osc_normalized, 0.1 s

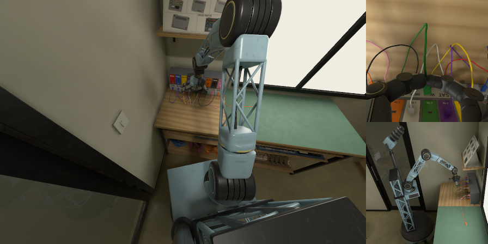R 763 -84 936, 15 -4 -99, 37 93 1, 0, tips 0 -13 158, 30 126 155, 0 7 161, -30 126 156. Base. Camera 10 188 1625, 56 -12 -82, -21 -98 0

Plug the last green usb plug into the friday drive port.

[0.129, -0.041, -0.046, 0.006, 0.010, 0.012, 1.00, 0.000, 0.000, 0.000, 0.000, 0.000, 0.000, 0.000, 0.000, 0.000, 0.000, 0.000, 0.000, 0.000, 0.000, 0.000]
